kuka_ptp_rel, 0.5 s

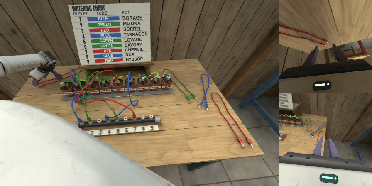R joints 41 98 -45 110 124 -32 -36, 515 -379 285, 70 45 -56, 54 -84 0, 24. L joints 48 78 -75 60 -133 67 106, 309 834 63, -19 68 -71, -97 -26 0, 62. Torso joints 404. Base. Head 28 50. Camera 138 36 569, 57 30 -77, 47 -88 0

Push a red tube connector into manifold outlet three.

R: PTP_REL {A1 0.03, A2 0.08, A3 -0.09, A4 0.03, A5 0.15, A6 0.06, A7 -0.14}
L: PTP_REL {A1 -0.81, A2 -8.77, A3 0.41, A4 -18.68, A5 2.01, A6 -6.58, A7 -5.65}
L: GRIP(39.8)
